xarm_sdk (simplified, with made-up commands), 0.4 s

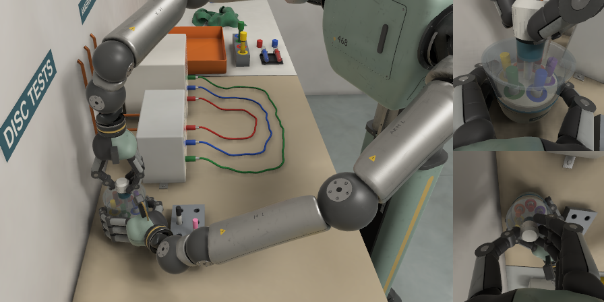R 671 -108 129, 1 0 -100, -98 21 -1, 27, tips 0 -21 144, 23 17 145, 0 23 147, -23 16 145. L 668 -107 38, 19 -95 -25, -98 -20 -1, 94, tips 0 54 145, 23 -55 146, 0 -58 147, -23 -59 147. Base. Camera 778 644 790, -35 -70 -62, -90 44 2
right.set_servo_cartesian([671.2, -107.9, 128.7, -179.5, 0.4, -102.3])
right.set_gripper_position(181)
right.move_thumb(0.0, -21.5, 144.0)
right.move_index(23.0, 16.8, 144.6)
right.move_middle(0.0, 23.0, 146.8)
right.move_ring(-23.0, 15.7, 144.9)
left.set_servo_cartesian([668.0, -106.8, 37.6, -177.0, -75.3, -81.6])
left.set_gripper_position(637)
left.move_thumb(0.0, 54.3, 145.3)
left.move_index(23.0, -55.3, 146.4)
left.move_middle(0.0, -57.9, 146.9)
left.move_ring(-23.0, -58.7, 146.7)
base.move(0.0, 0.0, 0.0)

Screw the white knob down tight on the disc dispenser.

right.set_servo_cartesian([669.5, -110.1, 128.7, -179.7, 0.5, -152.1])
right.set_gripper_position(79)
right.move_thumb(0.0, -12.8, 141.3)
right.move_index(23.0, 16.1, 144.5)
right.move_middle(0.0, 12.3, 143.9)
right.move_ring(-23.0, 15.1, 144.9)
left.set_servo_cartesian([667.7, -106.5, 38.2, -177.1, -75.3, -81.4])
left.set_gripper_position(537)
left.move_thumb(0.0, 33.2, 144.6)
left.move_index(23.0, -45.2, 146.9)
left.move_middle(0.0, -46.6, 147.9)
left.move_ring(-23.0, -47.3, 147.8)
